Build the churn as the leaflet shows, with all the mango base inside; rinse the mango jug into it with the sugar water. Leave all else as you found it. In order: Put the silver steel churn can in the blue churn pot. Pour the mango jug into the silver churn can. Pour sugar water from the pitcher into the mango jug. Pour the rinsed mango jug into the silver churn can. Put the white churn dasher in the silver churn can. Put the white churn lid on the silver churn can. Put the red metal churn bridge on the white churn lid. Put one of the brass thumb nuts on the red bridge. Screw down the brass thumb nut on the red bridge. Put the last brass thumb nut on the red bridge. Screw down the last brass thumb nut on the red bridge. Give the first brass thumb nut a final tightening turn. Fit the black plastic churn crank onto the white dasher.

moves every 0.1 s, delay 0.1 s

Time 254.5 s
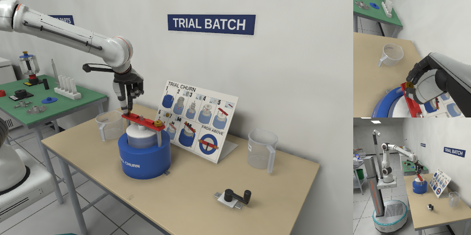C526 R444602476500600500494500600017t522546676i533584678m508586677r486557590l470556581e359505410

Rt501517495i498492497m500492497r500500496
Rt500513496i499495498m500494498r500501496l500501497
Rt500508498i500497499m500497499l500501498
R500501500500505500500t500504499i500499499m500498499r500502499l500501500
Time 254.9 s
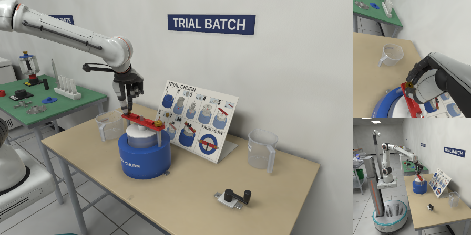C526 R444602476500600500494500600018t522546676i533584678m509586678r486557586l470557577e359505410

R500501500500512500500r500501502l500499502
R499500499500516500500
R499500499500517499500
R499500500500517499500i500499500r500499502l501500502
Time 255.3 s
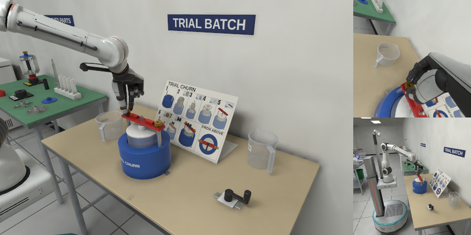C526 R444602476500600500512500599020t520545676i533584677m509587678r486559587l469556579e353504408

R499500500500517500500
R500500500500516499500t503505499
R500500499500517499500
R499500499500517499500
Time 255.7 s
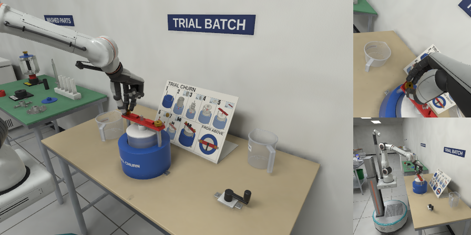C526 R444602476500600500537500593019t520545676i534584677m509586678r486558589l470556580e346504406

R500501500500517499500
R500501500500517499500
R500501500500517499500
R499501500500517500500
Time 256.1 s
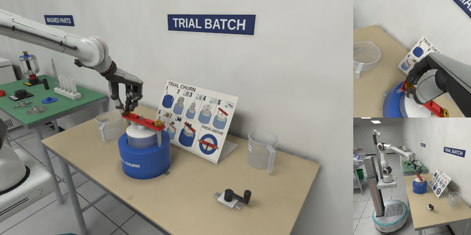C526 R444602476500600500560500580019t520545676i534585678m509587678r486558589l470557580e341504403

R499501500500516500500
R500501499499512499500
hold
hold
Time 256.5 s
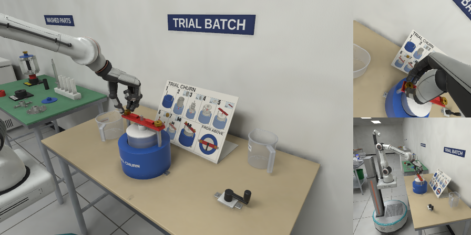C526 R444602476500600500575500567018t521546676i534584677m509587678r486558589l470557580e338504401

hold
Rt502503499m500497499
Rt500501500m500499500
Rt500499500i500501500m500501500
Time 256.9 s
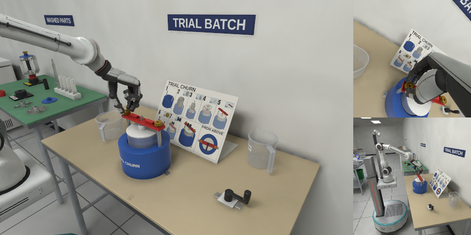C526 R444602476501600500575500567019t521546676i534584677m509587678r486558589l470557580e338504401

Rt500498500i500502500m500502500
Rt500498500i500503500m500502500
Rt500497500i500503500m500503500
Rt500493500i500509500m500507500r500500501l500500501
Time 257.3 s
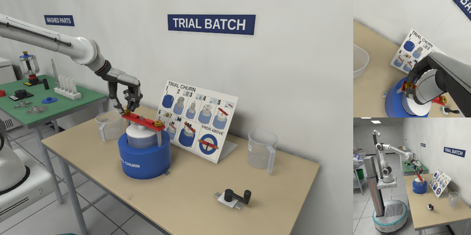C526 R444602476500600500575500567023t521544676i534587677m509589678r486558589l470557580e338504401

Rt500490500i500513500m500512500r500500503l500500502
Rm500509500l500500502
Rr500500503l500500502
Rr500500502l500499502
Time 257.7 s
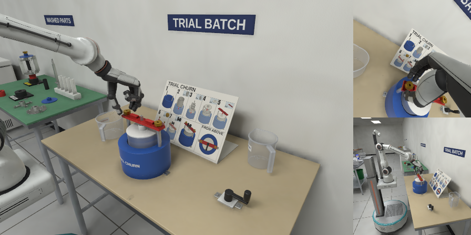C526 R444602476500600500575500567044t521534676i534599677m509600678r486558591l469556582e338504401

hold
Rr500500501l501499501
hold
hold
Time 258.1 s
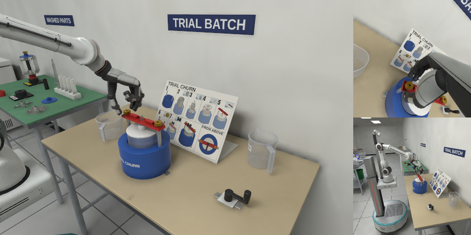C526 R444602476500600500574500567046t521533676i534600677m509601678r486557593l470555584e338504401

R500500500500493500500
R500500499500486500500
R500499499501484501500
R500499499501483501500
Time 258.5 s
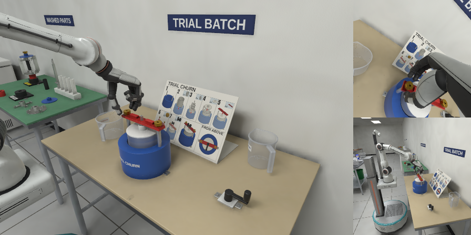C526 R444602476501600499565500576046t521533676i534600677m509601678r486557593l470555584e340504403

R500499499500483500500
R500500499500483500500
R500500499501483501500
R501499499501483501500
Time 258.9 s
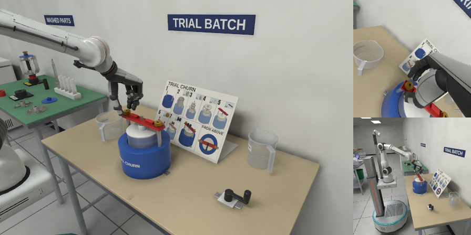C526 R444602476501600500542500591046t521533676i534600677m509601678r486557593l470555584e346504405

R501499499500483501500
R500500499500483501500
R500500499500483501500
R500500499500484500500
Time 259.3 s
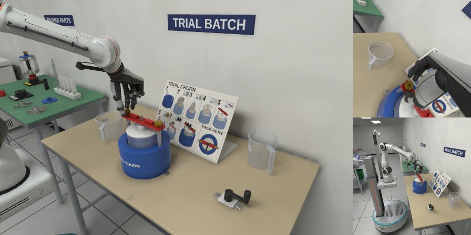C526 R444602476501600500517500599046t521533676i534600677m509601678r486557593l470555584e353504408

R500500499500484500500
R500500500500486501500
R500500500500492501500
hold
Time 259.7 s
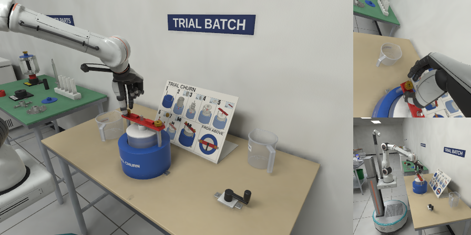C526 R444602476501600500494500600046t521533676i534600677m509601678r486557593l470555584e359505410

hold
hold
hold
hold
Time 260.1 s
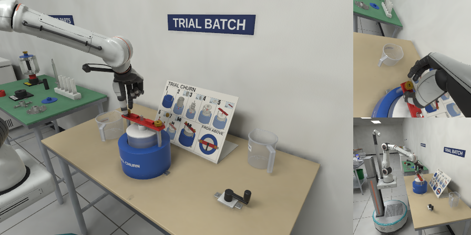C526 R444602476500600500494500600046t521533676i534600677m509601678r486557593l470555584e359505410

Rt501504500i500497500m500495500
R499499499500499500500
Rm500495500
R500500500t500503500i500497500m500495500
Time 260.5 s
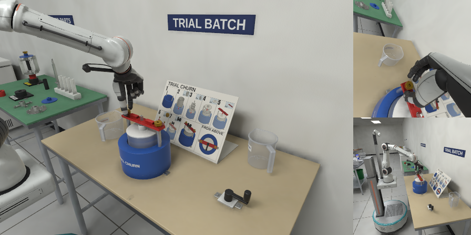C526 R444602476500600500493500600039t521537676i534598677m509596678r486557593l470555584e359505410

R500500500m500495500
Rt500503500i500497500m500495500
Rt500503500i500497500m500495500
Rm500495500
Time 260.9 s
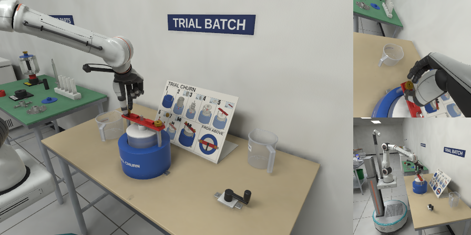C526 R444602476500600500493500600032t522539676i534595677m509590678r486557593l470555584e360505410

Rt500503500i500497500m500495500
Rt500503501i500497501m500500499
Rt500503501i500497501m500501500
Rt500504500i500496500
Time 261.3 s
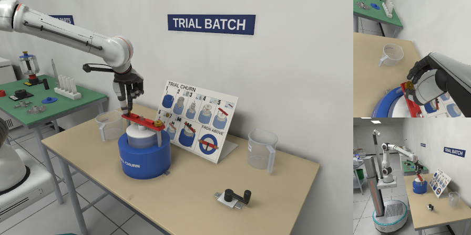C526 R444602476500600500493500600026t522543677i534591678m509588678r486557593l470555584e360505410

Rt500506500i500494500
Rt499506500i500494500
Rt499501500i500495500
Rt500507497i499497498m500496498
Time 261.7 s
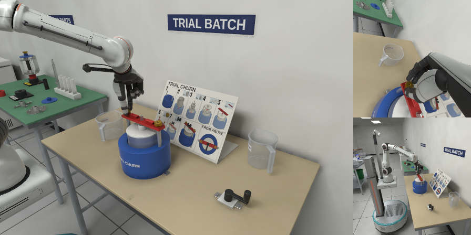C526 R444602476500600500493500600021t522545678i534586679m509589678r486557593l470555584e360505410

Rt502520493i498492496m499490496r499500497l500501497
Rt503531489i497487495m499485494r499500496l501500496
Rt503531488i498486495r500500496l501501496
Rt502525492i498489497m500489496r500500496l501501496
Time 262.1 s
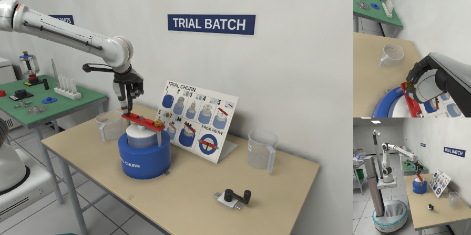C526 R444601476500600501493499600010t523553675i533583677m508586677r486557590l470556581e359505410

Rt501515494i499495498m500491496r500501496
Rt501516494i499494498r500501496l500501497
Rt501517494m500490496r500501496l500501497
R500503500500504500500t501518493m500490495r500501496l500501497
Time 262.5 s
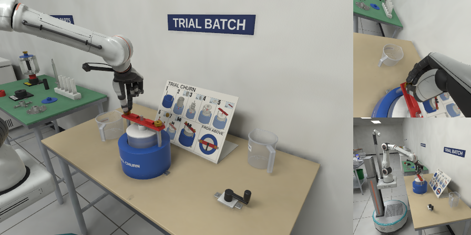C526 R444601476500600501493499600006t523555674i533580676m509585677r486558586l470557577e359505410

R499503499500511500500t501519492i499493497m499489495l500501497
R499503499500515500500t502520492r499501497
R500503500500517500500
R500502500499517499500t504522492i498493498m500487495r499502498l500501499
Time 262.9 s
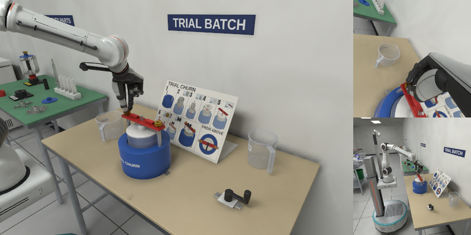C526 R444601476500600501510499599005t520556674i533579675m508586677r486559582l469558574e354504408

R500502499499517499500
R501503499500517499500t506523491i498493498r500502498l500501499
R501503498500518499500
R501503498499518499500
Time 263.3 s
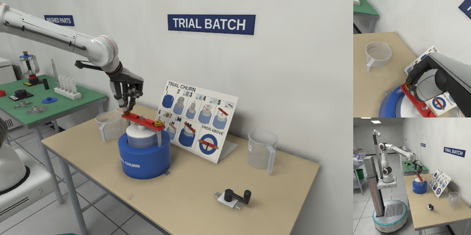C526 R444601476500600501535499594004t516557674i533577676m510586677r485561580l469560573e346504406

R502503498499517499500
R502503498499518499500
R502503497499518499500
R502503497499518499500
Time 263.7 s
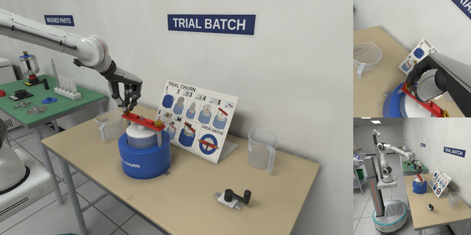C526 R443601477500600501558499582003t512557673i533576675m510587678r486561580l469560573e340504403

R503503497499518500500
R503502496499514500500
R503502496499508499500
hold
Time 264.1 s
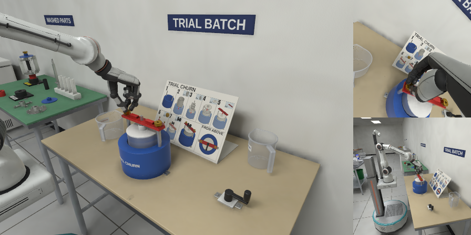C526 R443601477500600501573500568002t510558673i533575675m510588678r486561580l469560573e338504401

hold
R504502496499501500500
hold
hold
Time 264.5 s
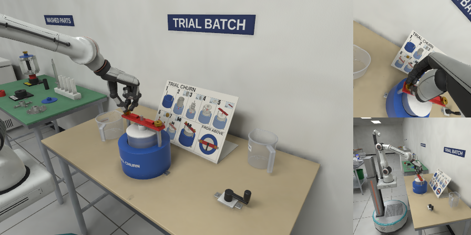C526 R443601477500600501574499568002t510558673i533575675m510588678r486561580l469560573e338504401

Rt514517494i499499499m498487494r500500501l501499500
Rt511501499i501509501m499497497r500497504l502497503
Rt508482503i503520503m499509500r500499507l501497509
Rt506476504i500523504m500513501r500498508l501497510
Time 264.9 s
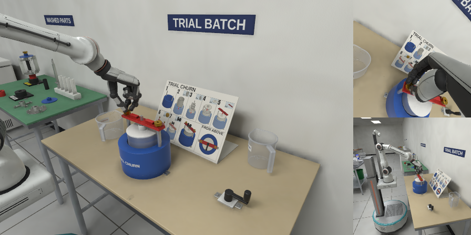C526 R444601477500600500574499568004t512557673i534579675m509587676r486559582l469558574e338504401

Rt507473504i500520503m500514502
Rt506480502i499509501m500506501r500500503l501499504
Rt504494501i500502500r500500503
Rt500501500r500500503
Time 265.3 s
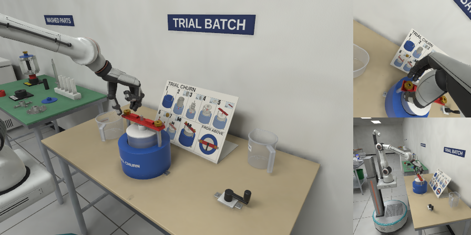C526 R444602476500600500574500567050t522529677i534601678m509601678r486558589l470555584e338504401

Rt499504500r500500503l500500501
Rr500499502
Rr500499502
hold
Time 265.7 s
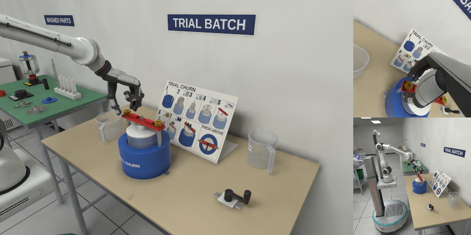C526 R444602476500600500574500567047t522532677i534600678m509600678r486558593l470555585e338504401

hold
R501481498
R505466495500498500500
R518474485500494500500
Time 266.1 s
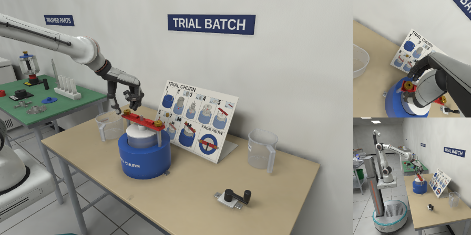C526 R445596476500600500574499567047t522532677i534600678m509600678r486557594l470555585e336504400

R532493474500491501500
R540502469500490501500
R541503468500489500500
R541503467500489500500
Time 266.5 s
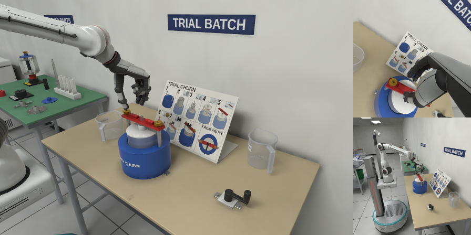C526 R458593465500600500564500577047t522532677i534600678m509600678r486557594l470555585e348504406

R540503468500489500500
R538503469500489500500
R534503473499490500500
R521501483499494499500
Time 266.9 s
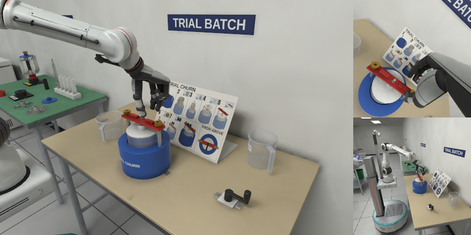C526 R476594451500600501550500587047t522532677i534600678m509600678r486557594l470555585e367506408

R506500494
hold
hold
hold
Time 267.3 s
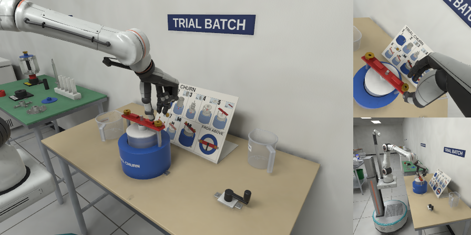C526 R480594448500600500547500588047t522532677i534600678m509600678r486557594l470555585e368507408

hold
hold
R498500501
hold
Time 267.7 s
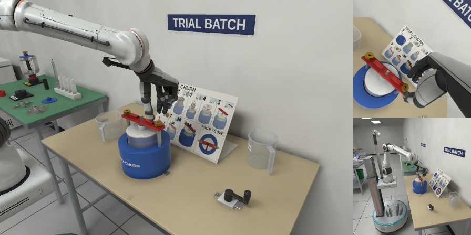C526 R480594448500600500547500588047t522532677i534600678m509600678r486557594l470555585e368506408

hold
hold
R500505500
R501510500
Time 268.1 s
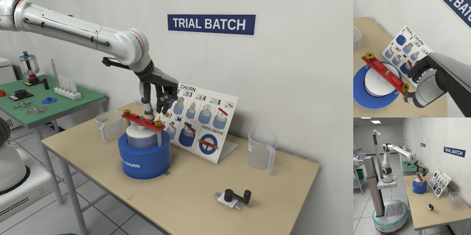C526 R479594448501600500547500588047t522532677i534600678m509600678r486557594l470555585e368507408

R501512500
R500511500500500500500
R500510500
R499509500
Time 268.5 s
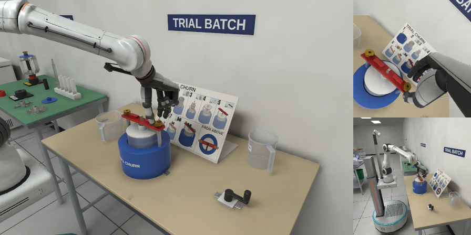C526 R480600448500600500547500588047t522532677i534600678m509600678r486557594l470555585e371507408

hold
R499501499
hold
hold
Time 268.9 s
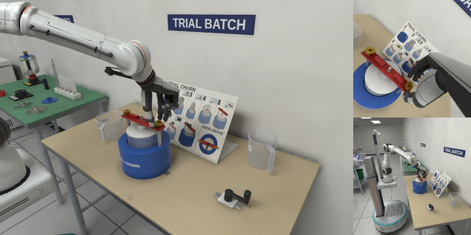C526 R480602448500600500547500588047t522532677i534600678m509600678r486557594l470555585e371507408

Rt500503500i500496500m500497500
Rt500506500i500494500m500494500
Ri500494500
Rt500505500i500493500m500494500
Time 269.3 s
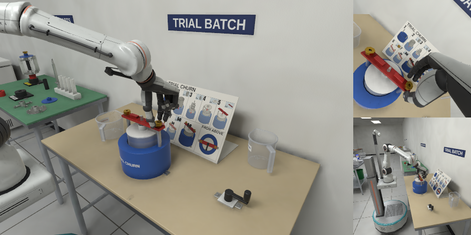C526 R480602448500600500547500588039t522536677i534596678m509596678r486557594l470555585e371507408

Rt500505500i500494500m500494500
Ri500493500m500494500
Rt500505500i499493500m500494500
Rt499505500i499493500m500494500
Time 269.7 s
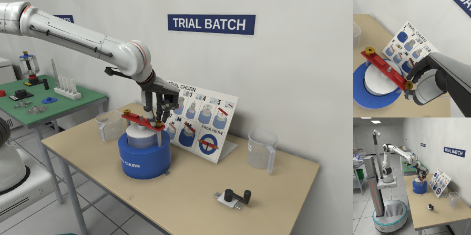C526 R480602448500600500547500588026t522542677i534588679m509589678r486557594l470555585e371507408

Rt499505500i500493500m500494500
Rt500506498i499495498m500497498
Rt502518494i498491496m499492495r500500496l501501497
Rt503530489i497486494m499487493l501501496
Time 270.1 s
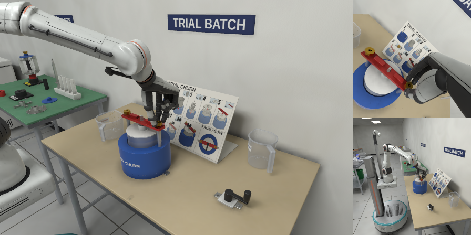C526 R480602448500600500547500588021t522543677i534584679m509586678r486557594l470555585e371507408

Rt503532488i497484494m499486493r500500496
Rt503531489i497483494m500486494r500500496l501501496
Rt502524492i497485495r500500496
Rt502520493m500488495r500501496l501501497
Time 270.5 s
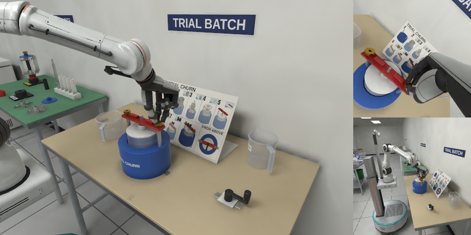C526 R480601448500600500547500588006t522553674i533578676m509584677r486557588l470557580e371507408

Rt502521492r500501496l500501497
R499503500500501500500t502522491i498490496m499487494r500501496l500501497
R499503500500507500500r499501496l500501497
R499503500500513500500r499501497l500501497
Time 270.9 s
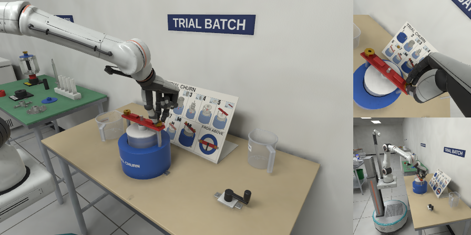C526 R480601448500600501549500587006t522553674i533578676m509584677r486558583l470558576e369507408

R499503499499516500500
R500503499499517500500r500502498l500501498
R500503499499518499500
R499503499499518499500
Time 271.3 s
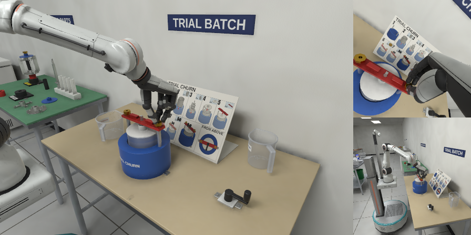C526 R480601449499600501569500573005t520554674i533577676m508584677r486560580l469559573e363505408

R499503498499517500500
R499503498499517500500
R500503498499517500500
R499503498499517500500
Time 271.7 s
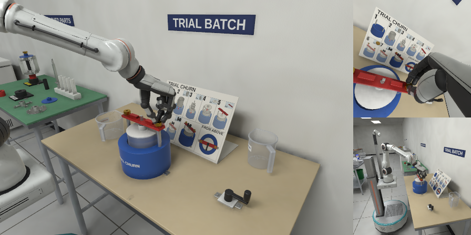C526 R480601449500600501585500552005t518554674i533576676m509584677r486560580l469560573e358505408

R499503498499517500500
R500503498499517500500
R500503497499518500500
R500502497499517500500
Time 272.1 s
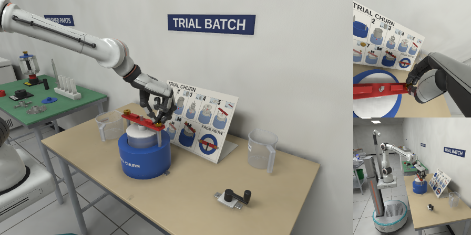C526 R480601449500600501596500530004t516555673i533575676m509585677r486560580l469560573e355504408

R500502497499511500500
hold
hold
hold
